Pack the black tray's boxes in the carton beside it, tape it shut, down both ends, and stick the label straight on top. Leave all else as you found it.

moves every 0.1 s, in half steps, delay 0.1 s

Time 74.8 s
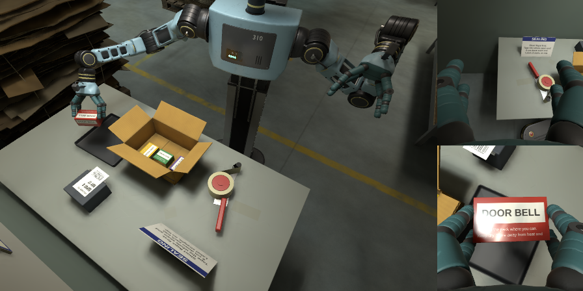C552 R372676429499581441400499501088t519449632i519554633m481554632r481449633e428643514 L592599367448553433419495558112t519566631i519434631m481434631r481566631e643640424

R656464476501436496500e511498517
R660486469500436494500e508500511
R660502464499438496500e504502504
R660518458497440494500i500484502m500485502
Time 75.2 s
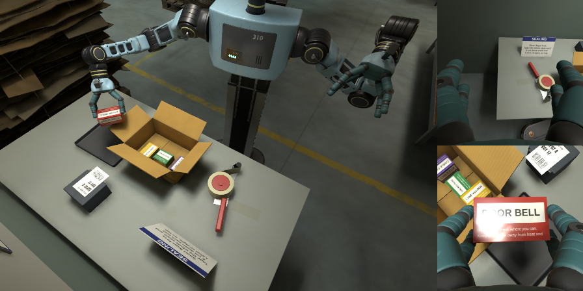C552 R398672424520581445406501467088t519449632i519554633m481554632r481449633e429643516 L592600367448553433419495558112t519566631i519434631m481434631r481566631e643640425

R658528452497440494500
R655538447497442494500
R651546442496444496500
R645554437494448494500
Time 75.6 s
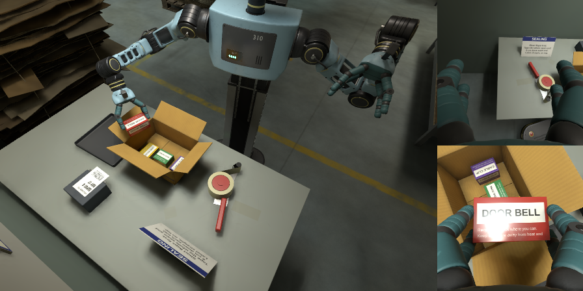C552 R423678415539580454421502438089t519449632i519554633m481555632r481449633e427644512 L592599367448553433419495558112t519566631i519434631m481434631r481566631e643640424

R641560432493452496500
R635566427493456496500
R627570424494460497500
R611570425496470499500
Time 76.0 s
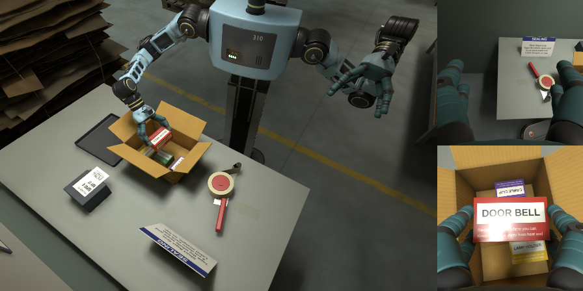C552 R446689404551577463440502420089t519449632i519554633m481555632r481449633e426649500 L592600367448553433419495558112t519566631i519434631m481434631r481566631e643640424

R594566430496482499500
R566562450
R540558469497496500500
R519554488t500510501m500486501r500519501
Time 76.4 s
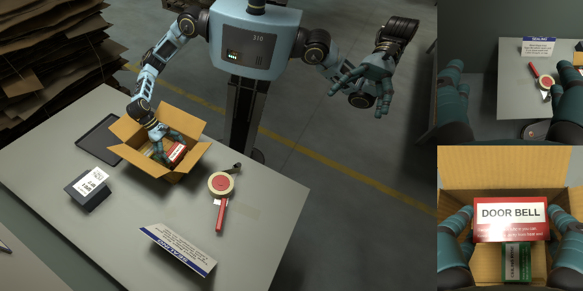C552 R458700394555577467446501416089t519449632i519554633m481555632r481449633e431656489 L592600366448553433419494558112t519566631i519434631m481434631r481566631e643640424

R509548497
R503532500
R501516501
hold
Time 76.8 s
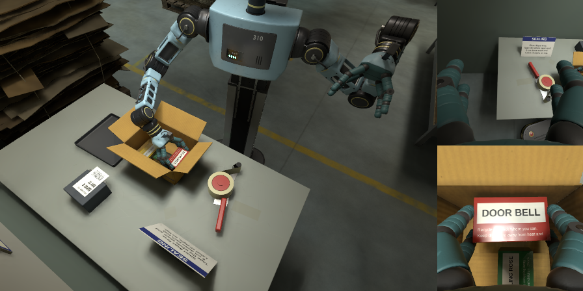C552 R459706393555577466447500415089t519449632i519554633m481555631r481449633e433658488 L592600367448553433419494558112t519566631i519434631m481434631r481566631e643640424

hold
hold
hold
R499500501500500500500
hold
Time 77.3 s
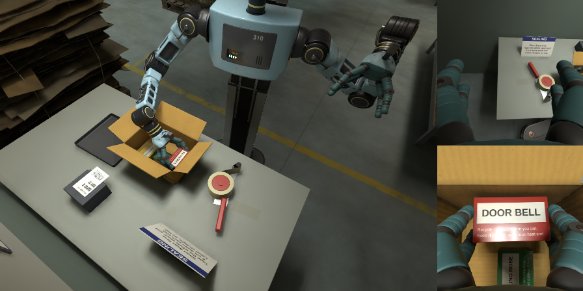C552 R459706393554577465447499415089t519449632i519554633m481555631r481449633e433658488 L592600367448553433419494558112t519566631i519434631m481434631r481566631e643641424

hold
hold
R499500501500500500500
hold
hold
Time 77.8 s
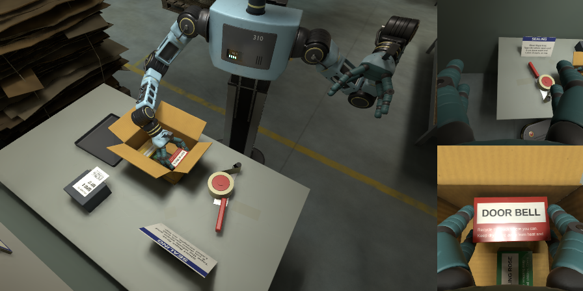C552 R459706393554577465447499415089t519449632i519554633m481555631r481449633e433658488 L592600367448553433419494558112t519566631i519434631m481434631r481566631e643640424

R500500503
Rt500507501i500488501m500491502r500513501
Rt500502501i500497501m500497501r500504501
Rt500499500i500501500m500501500r500499500
Rt500497500i500503500m500503500r500497500
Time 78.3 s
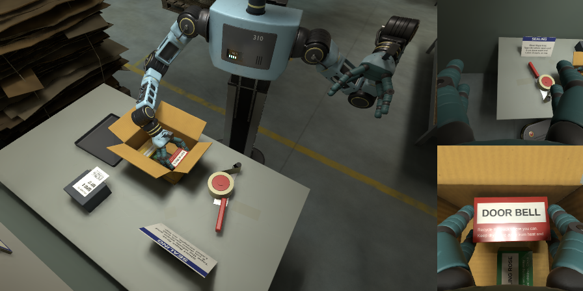C552 R459706393554577465447499415091t519449633i519555633m481556631r481448633e433658488 L592600367448553433419494558112t519566631i519434631m481434631r481566631e643640424

Rt500496500i500503500m500503500r500497500
hold
Rt500499500i500499500
Rt500497500m500501500r500499500
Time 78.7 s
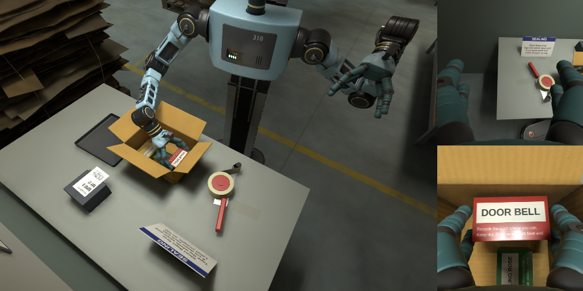C552 R459706393554577465447499415097t519445632i519558632m481559631r481445633e432658488 L592600367448553433419494558112t519566631i519434631m481434631r481566631e643640424

Rt500496499i500500499r500497499
Ri500502499m500501500r500496499
Rt500498499i500503499
Rt500499499r500497499
Rt500499500
